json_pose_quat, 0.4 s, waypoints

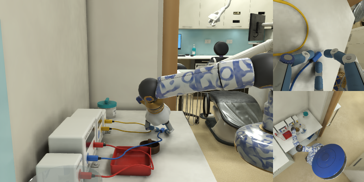R 505 82 920, -7 -69 -72, -91 -25 34, 26, tips 0 -20 146, 19 11 146, -18 11 146. Base. Camera 384 1070 1269, 21 -96 -20, -98 -22 0
{"arm": {"position": [0.505, 0.082, 0.920], "rotation": [0.331, 0.773, -0.513, 0.171], "gripper": 0.026, "thumb": [0.000, -0.020, 0.146], "index": [0.019, 0.011, 0.146], "middle": [-0.018, 0.011, 0.146]}, "base": [0.000, 0.000, 0.000]}

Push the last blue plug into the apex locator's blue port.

{"arm": {"position": [0.506, 0.080, 0.918], "rotation": [0.333, 0.774, -0.512, 0.168], "gripper": 0.018, "thumb": [0.000, -0.017, 0.147], "index": [0.015, 0.009, 0.146], "middle": [-0.014, 0.008, 0.146]}}
